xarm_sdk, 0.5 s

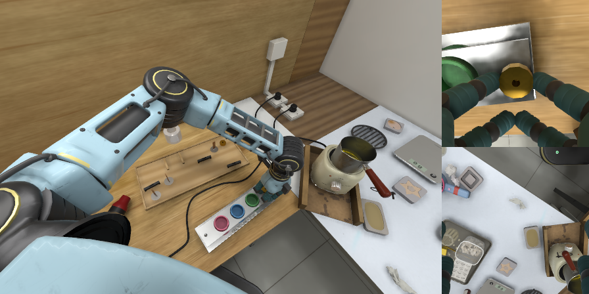R 271 -412 470, 0 0 -100, 0 100 0, 112, tips 19 -66 131, 19 66 131, -19 66 131, -19 -66 131. L 423 -1 51, -1 1 -100, 80 -60 -1, 22, tips 19 20 131, 19 -19 131, -19 -8 127, -19 7 127. Base. Head 26 51. Camera 121 31 627, 56 27 -78, 44 -90 0
right.set_servo_cartesian([271.1, -411.9, 469.8, 179.9, -0.1, 179.9])
right.set_gripper_position(850)
right.move_thumb(18.6, -65.9, 131.2)
right.move_index(18.6, 65.7, 131.2)
right.move_middle(-18.6, 65.7, 131.2)
right.move_ring(-18.6, -65.7, 131.2)
left.set_servo_cartesian([422.9, -0.6, 51.2, -179.1, -0.1, 53.1])
left.set_gripper_position(169)
left.move_thumb(18.8, 19.6, 130.8)
left.move_index(18.6, -18.9, 130.9)
left.move_middle(-18.6, -7.5, 127.3)
left.move_ring(-18.6, 6.9, 127.4)
base.move(0.0, 0.0, 0.0)
head.move(25.8, 51.5)

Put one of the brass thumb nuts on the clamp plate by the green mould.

right.set_servo_cartesian([271.0, -411.7, 470.0, 179.9, -0.2, 179.9])
left.set_servo_cartesian([422.9, 0.4, 49.7, -179.1, 0.0, 53.2])
left.set_gripper_position(254)
left.move_thumb(18.8, 24.8, 131.0)
left.move_index(18.6, -24.5, 131.0)
left.move_middle(-18.6, -19.7, 129.6)
left.move_ring(-18.6, 19.6, 129.8)
base.move(0.1, 0.0, 0.0)
